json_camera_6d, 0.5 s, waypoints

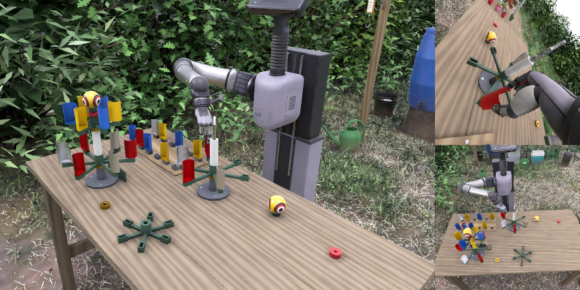R -38 -24 1336, -1 90 43, 20 42 -88, 24, tips 13 14 104, 12 63 105, 5 38 53, -8 36 47. Base. Camera 686, 2 -91 -41
{"arm": {"position": [-0.038, -0.024, 1.336], "rotation": [0.979, -0.077, 0.189, 0.204, 0.420, -0.884], "gripper": 0.024, "thumb": [0.013, 0.014, 0.104], "index": [0.012, 0.063, 0.105], "middle": [0.005, 0.038, 0.053], "ring": [-0.008, 0.036, 0.047]}, "base": [0.000, 0.000, 0.000]}

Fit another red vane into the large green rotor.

{"arm": {"position": [-0.095, -0.006, 1.307], "rotation": [0.692, -0.291, 0.660, 0.721, 0.315, -0.617], "gripper": 0.009, "thumb": [0.014, 0.029, 0.102], "index": [0.015, 0.048, 0.102], "middle": [0.005, 0.038, 0.053], "ring": [-0.008, 0.036, 0.047]}, "base": [0.000, 0.000, 0.000]}
